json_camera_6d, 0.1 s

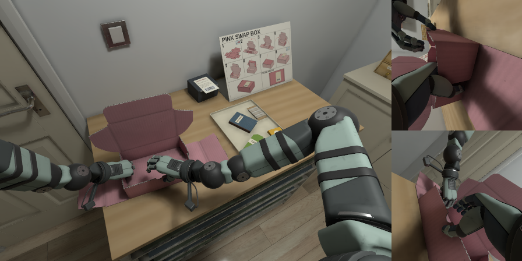R -122 141 617, -49 41 77, -79 -59 -18, 47, tips 13 9 104, 17 68 106, 3 68 105, -11 69 102. L -249 151 689, -18 22 96, -95 21 -23, 0, tips 10 -33 104, 18 -44 104, 3 -44 105, -11 -43 102. Base. Head -14 49. Camera 636, 0 -66 -75
{"right": {"position": [-0.122, 0.141, 0.617], "rotation": [-0.380, 0.695, -0.611, -0.787, -0.590, -0.182], "gripper": 0.047, "thumb": [0.013, 0.009, 0.104], "index": [0.017, 0.068, 0.106], "middle": [0.003, 0.068, 0.105], "ring": [-0.011, 0.069, 0.102]}, "left": {"position": [-0.249, 0.151, 0.689], "rotation": [0.250, 0.953, -0.170, -0.950, 0.208, -0.231], "gripper": 0.000, "thumb": [0.010, -0.033, 0.104], "index": [0.018, -0.044, 0.104], "middle": [0.003, -0.044, 0.105], "ring": [-0.011, -0.043, 0.102]}, "base": [0.000, 0.000, 0.000], "head": [-0.250, 0.850]}

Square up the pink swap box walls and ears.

{"right": {"position": [-0.122, 0.141, 0.617], "rotation": [-0.379, 0.695, -0.611, -0.787, -0.590, -0.183], "gripper": 0.043, "thumb": [0.011, 0.012, 0.104], "index": [0.017, 0.068, 0.106], "middle": [0.003, 0.068, 0.105], "ring": [-0.011, 0.069, 0.102]}, "left": {"position": [-0.250, 0.161, 0.694], "rotation": [0.197, 0.979, -0.044, -0.944, 0.177, -0.278], "gripper": 0.000, "thumb": [0.014, -0.048, 0.099], "index": [0.017, -0.039, 0.102], "middle": [0.004, -0.038, 0.103], "ring": [-0.010, -0.040, 0.101]}, "base": [0.000, 0.000, 0.000], "head": [-0.249, 0.850]}
